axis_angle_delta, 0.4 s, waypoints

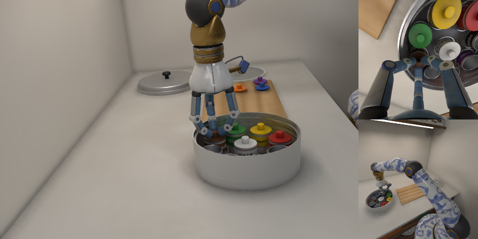R 582 282 64, 0 0 -100, -18 98 0, 14, tips 0 -14 146, 13 7 146, -14 9 146. Base. Camera 547 1025 388, 13 -92 -37, -99 -10 -10

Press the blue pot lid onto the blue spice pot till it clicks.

position: -0.3 -1.5 3.0; rotation: 0.36 0.04 -0.93 0.7; gripper: 2.9; thumb: 0.0 -0.9 0.0; index: 0.7 0.4 0.1; middle: -0.7 0.4 0.1
base: 0.0 0.1 0.0
